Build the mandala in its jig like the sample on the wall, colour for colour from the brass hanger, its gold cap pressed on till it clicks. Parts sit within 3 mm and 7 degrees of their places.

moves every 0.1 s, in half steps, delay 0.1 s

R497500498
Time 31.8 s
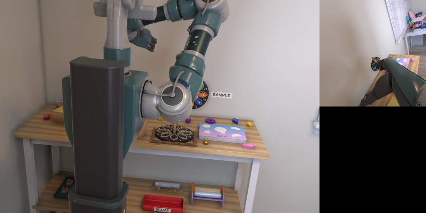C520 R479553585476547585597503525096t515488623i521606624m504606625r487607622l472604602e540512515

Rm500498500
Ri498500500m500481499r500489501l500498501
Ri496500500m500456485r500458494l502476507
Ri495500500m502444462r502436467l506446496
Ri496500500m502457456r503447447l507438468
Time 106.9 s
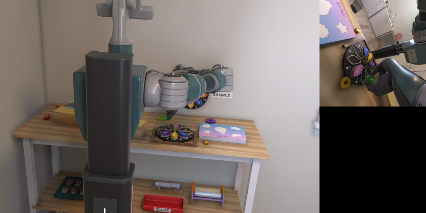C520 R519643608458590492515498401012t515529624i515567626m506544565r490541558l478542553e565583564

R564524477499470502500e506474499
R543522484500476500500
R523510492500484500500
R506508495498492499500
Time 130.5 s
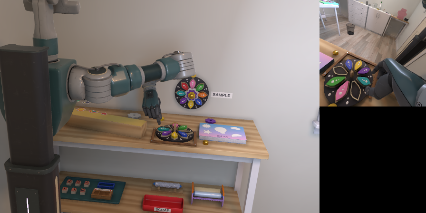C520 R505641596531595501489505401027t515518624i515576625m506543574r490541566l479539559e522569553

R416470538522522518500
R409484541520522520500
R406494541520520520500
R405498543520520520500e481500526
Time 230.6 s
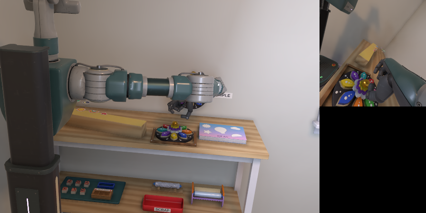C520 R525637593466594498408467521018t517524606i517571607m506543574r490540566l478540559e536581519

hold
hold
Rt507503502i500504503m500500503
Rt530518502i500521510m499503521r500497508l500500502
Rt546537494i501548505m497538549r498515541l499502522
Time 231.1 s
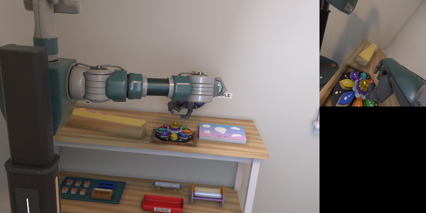C520 R525637593466594498408467521018t518524607i517572608m506543575r490540566l478540559e536581519

Rt544554479i507562490m498591538r494562553l490530544
Rt519560468i509547484m499601510r493598529l482573531
Rt495549469i509525484m501572484r494592493l483580505
Rt491528480i505509492l486555484
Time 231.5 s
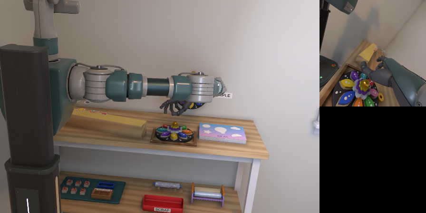C520 R525637593466594498408467521037t571575592i522633606m503621624r485592622l472566603e536581519

Rt491511491i500498503m500503497l497520486
Rt496492507i493472521m499470516r501490507l499501499
Rt490475515i490438529m500424511r503445521l503475514
Rt480461514i493418520m502403475r506406497l512433508
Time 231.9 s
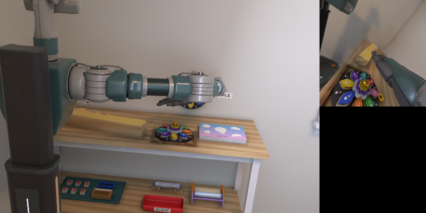C520 R525637593466594498408467521021t559602574i524635606m504641613r482641601l459621588e536581519

Rt468454501i498436506m502428455r507413458l517423477
Rt473464495i501463497m502469459l514445459
Ri500490498m501494482l508480463
Rt491491496i500498500m501498493l503498485
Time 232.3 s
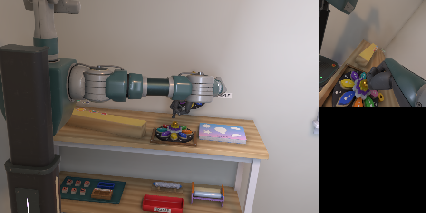C520 R525637593466594498408467521000t531554585i517554626m506545583r490541578l475540576e536581519

Ri499500500m500500495r500500495l501500495
R498508496t497498498i500495499
R498522496
R498526499
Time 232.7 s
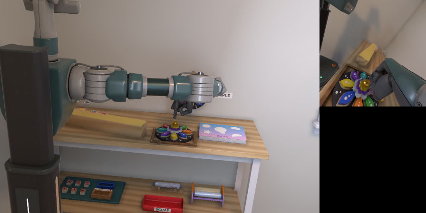C520 R525637593466594498408467521000t522545581i517552626m506544575r490540567l478538560e536581519

R498518499
R500516497
R498522499i500502501
R498528499
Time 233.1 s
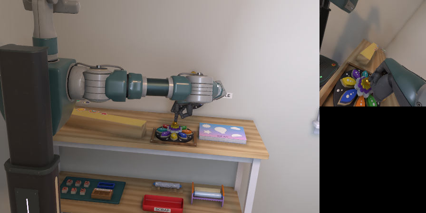C520 R525640592465594499408466520000t521544580i517547624m506544574r490540567l478538559e536582520

R500532497
R498536499
R498538499
R498540499
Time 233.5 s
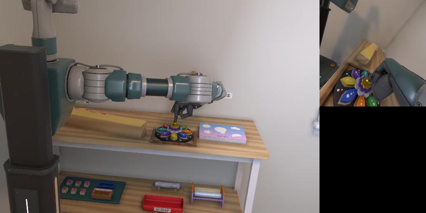C520 R525640592464593500408465520000t521544580i517549625m506544574r490540567l478538559e535582521

R497542498i499499500
hold
R496542499
hold
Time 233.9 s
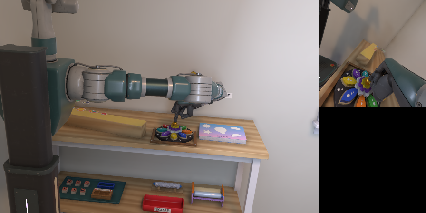C520 R525641592464593500409465520000t521544580i517549625m506544574r490540567l478538559e535583521

Ri500499500
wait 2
R497520500i499500500
R496496499
R489464495i500498499
R483432490
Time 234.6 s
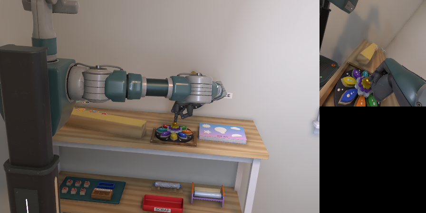C520 R525640592465594498408466520000t521544580i517549625m506544574r490540567l478538559e535582521

R472416475
R465418463
R465434460i500499500
R469454465
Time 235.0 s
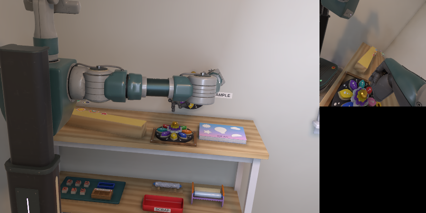C520 R521625588466594498408467521000t521544580i517547624m506544574r490540567l478538559e537579511

R481476479i500499500
Ri500501500
hold
hold
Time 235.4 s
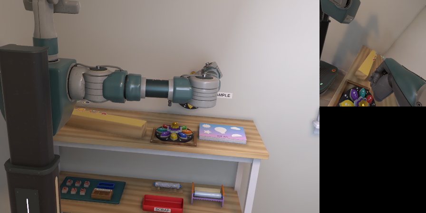C520 R517619583466594498408467521000t521544580i517547624m506544574r490540567l478538559e537579505

hold
Ri500502501
hold
hold
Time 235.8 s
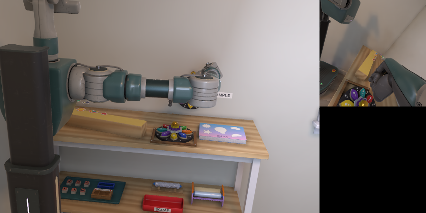C520 R517619583466594498408467521000t521544580i518546624m506544574r490540567l478538559e537579505

hold
Rt500500502i499504501
R497500498t500499516i498518504m500501510r500499504l500500501
Rt497482538i500538504m499513534r499502526l501497514
Rt495454541i501548500m498543548r497528551l499510539
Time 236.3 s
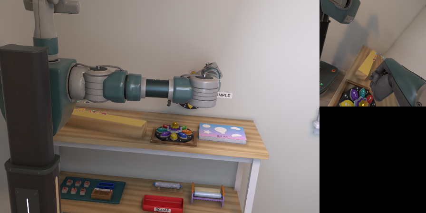C520 R517619583466594498408467521000t521544589i516556627m506544580r490539569l478538560e537579505

Rt495448527i504542496m498557539r496557550l495543547
Ri502526495m499551518r498559530l493566529
Rt499481499i503515496m500526503r500540507l496553507
Rt500492499m500510500r501518499l498529494
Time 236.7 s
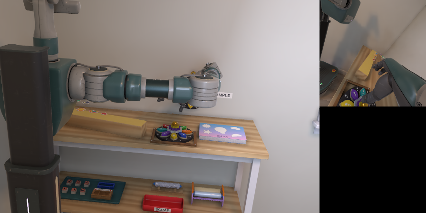C520 R517619583466594498408467521092t515493624i519600626m504601626r487593624l473587609e537579505

Rr500510498l500510495
hold
Rr500503499
hold
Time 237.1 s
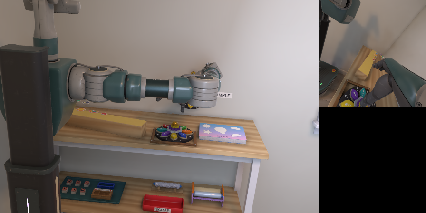C520 R517619583466594498408467521096t515488623i521603625m504606626r487606622l472601604e537579505

hold
hold
hold
hold
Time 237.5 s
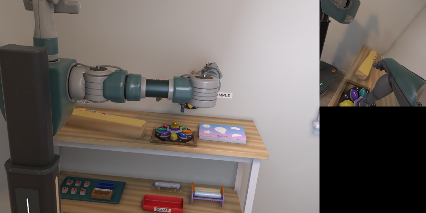C520 R517619583466594498408467521096t516488623i521603625m504606626r487607622l473601604e537579505

hold
hold
hold
hold
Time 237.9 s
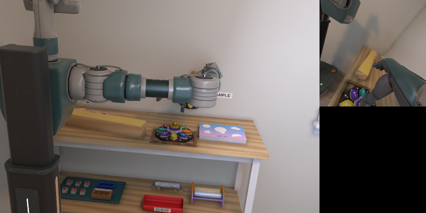C520 R517619583466594498408467521096t516488623i521603625m504606626r487607622l473601604e537579505

done
